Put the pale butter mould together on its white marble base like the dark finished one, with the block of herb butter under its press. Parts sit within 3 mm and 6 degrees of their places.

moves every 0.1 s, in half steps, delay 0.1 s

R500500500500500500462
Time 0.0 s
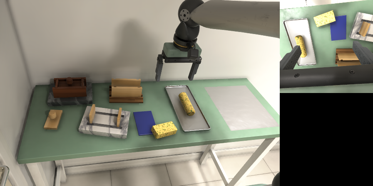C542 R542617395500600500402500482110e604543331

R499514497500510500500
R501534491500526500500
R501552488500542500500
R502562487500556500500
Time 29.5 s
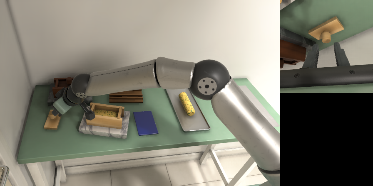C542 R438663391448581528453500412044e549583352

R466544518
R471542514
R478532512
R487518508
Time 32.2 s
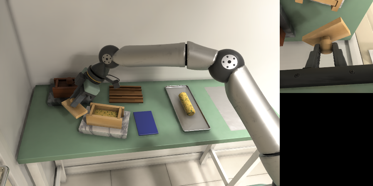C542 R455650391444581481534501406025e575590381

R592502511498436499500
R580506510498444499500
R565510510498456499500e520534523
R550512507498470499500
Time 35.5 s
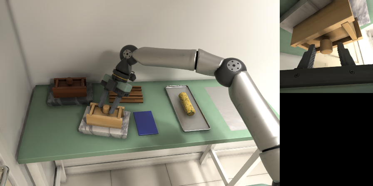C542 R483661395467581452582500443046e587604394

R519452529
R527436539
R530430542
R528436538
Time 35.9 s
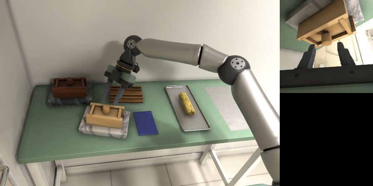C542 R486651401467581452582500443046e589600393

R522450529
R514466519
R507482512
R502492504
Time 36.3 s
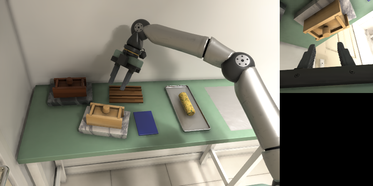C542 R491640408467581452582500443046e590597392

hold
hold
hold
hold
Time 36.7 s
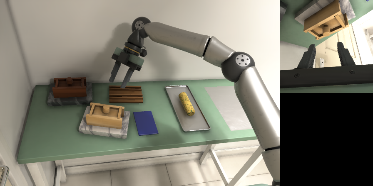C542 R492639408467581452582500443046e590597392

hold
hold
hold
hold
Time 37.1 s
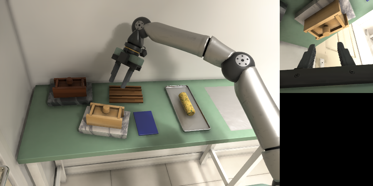C542 R492639408467581452582500443046e590597392

hold
hold
hold
hold
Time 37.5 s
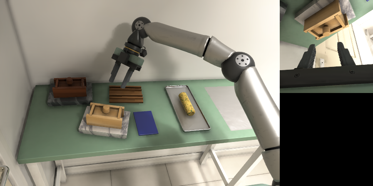C542 R492639408467581452582500443046e590597392

done
